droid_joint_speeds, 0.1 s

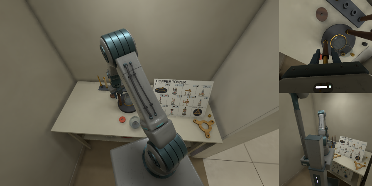R joints -16 43 -6 106 9 31 -12, 550 97 154, 0 0 -100, 27 -96 0, 36. Torso joints 597. Base. Head -19 52. Camera -5 125 861, 58 -21 -79, -33 -94 0

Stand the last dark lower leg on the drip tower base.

[-0.01, -0.13, -0.02, 0.03, -0.02, 0.10, 0.01, 0.67, 0.002, 0.000, 0.000, 0.00, 0.00, 0.00]
